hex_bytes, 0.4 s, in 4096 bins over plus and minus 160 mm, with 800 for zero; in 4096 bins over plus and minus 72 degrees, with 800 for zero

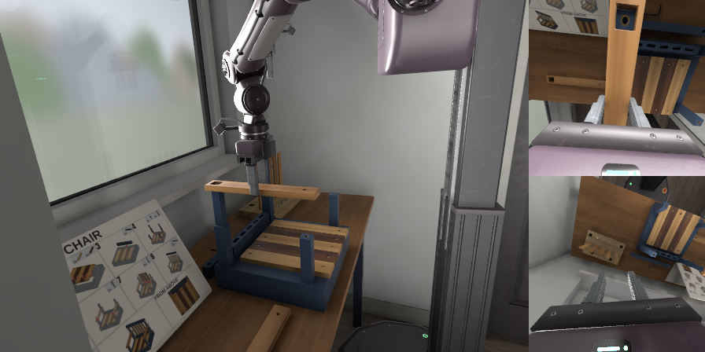R 23 -28 1212, 0 100 0, -3 0 -100, 40. L -30 240 718, 0 100 0, 41 0 91, 42. Base. Camera 546, -2 29 96, 100 7 0

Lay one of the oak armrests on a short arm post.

8007FF800800800800A3B7FA7F99ED7FD7F180EB64800800800
